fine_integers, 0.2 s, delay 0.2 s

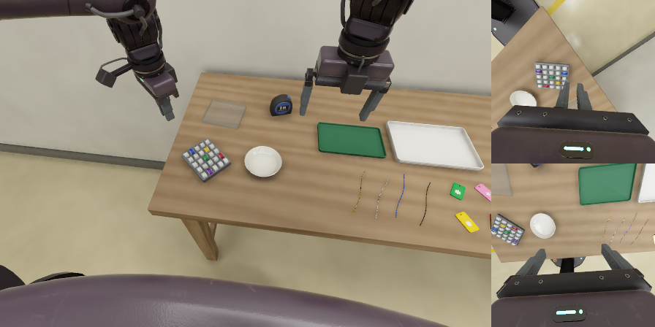R 497 -119 244, 0 0 -100, 0 -100 0, 110. L 526 262 164, 0 0 -100, 67 74 0, 14. Camera 127 10 575, 55 7 -83, 13 -99 0
49743,-11947,24436,31396,-5,-32,11000,52627,26184,16413,-11310,-29288,41,1407

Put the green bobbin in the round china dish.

49752,-11964,24433,31403,-7,-17,11000,52408,24507,15473,-15417,-27399,-22,1407
